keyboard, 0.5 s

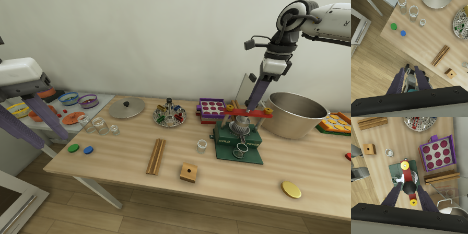R 305 265 388, 0 100 0, 49 0 87, 56. L -301 224 179, 0 100 0, 82 0 57, 36. Base. Head 0 41. Camera 502, 0 66 75, 100 0 0

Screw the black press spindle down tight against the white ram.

R> r29 s8 q2
